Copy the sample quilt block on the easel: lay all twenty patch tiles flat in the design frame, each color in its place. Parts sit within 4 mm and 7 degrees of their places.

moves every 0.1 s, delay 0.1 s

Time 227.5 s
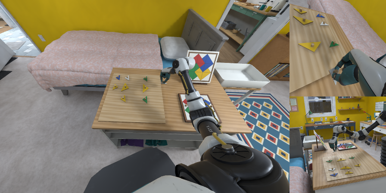C552 R546626388493600493432501573001t515535625i516559626m506544572r490541564l479539558e574604300

R564498473499476501500
R564497473499477501500
R564498473499477501500
R565497473500477500500
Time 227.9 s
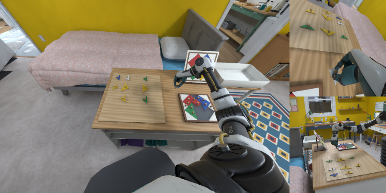C552 R571626377495599491412500548001t515535625i516559626m506544572r490541564l479539558e596590294

R563498473500477500500
R556499476500479500500
R546501480499483500500
R530507485499488500500
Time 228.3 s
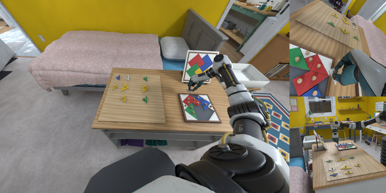C552 R595626368498600490402500519001t515535625i516559626m506544572r490541564l479539558e603580293

R517513489499493500500
R507511493
R503503496500499499500
hold
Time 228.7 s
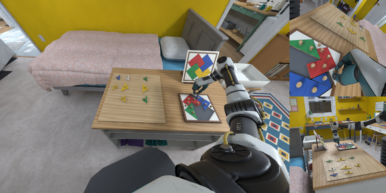C552 R602630365499599489401500510001t515535625i516559626m506544572r490541564l479539558e601580296

hold
hold
hold
R500504499496502496500
R500509500492504492500
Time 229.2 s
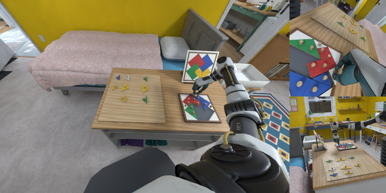C552 R602630365500599489401501510001t515535625i516559626m506544572r490541564l479539558e601580296

R499509500493504493500
R499505498
R500503497
R499502497
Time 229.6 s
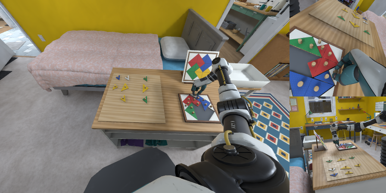C552 R602634365506598481401509514001t515535625i516559626m506544572r490541564l479539558e596583299

R497501499
R496499499t501503499
R496498499
R497498499
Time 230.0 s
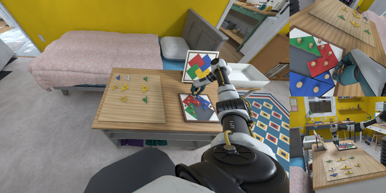C552 R602635365506598481401509514001t515535625i516559626m506544572r490541564l479539558e595584300

R498499498502500502500
R499500497504500504500
R501500495506500505500
R502500496506500505500
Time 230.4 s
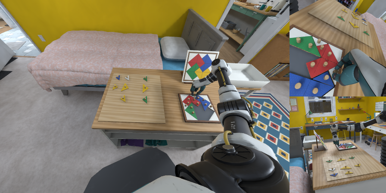C552 R601636365503599485401505514001t515535625i516559626m506544572r490541564l479539558e596584299

R501500496
R501500497t500502499i500499499
Rt500501500i500499500
Rt500499500i500501500
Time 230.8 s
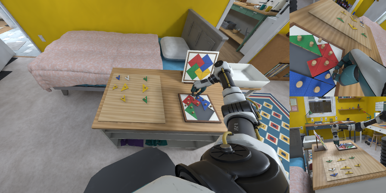C552 R602637365499599489401501514001t515535624i516559626m506544572r490541564l479539558e599583296

Rt500496500i500503500
R499498498t500495500i499505500
hold
hold
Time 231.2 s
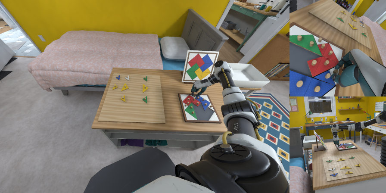C552 R602637365499599489401501514007t515531625i515562626m506544572r490541564l479539558e599583296

hold
R499496498i499502500
R499488498
R498479498t500497500i500503500m500500501r500500501
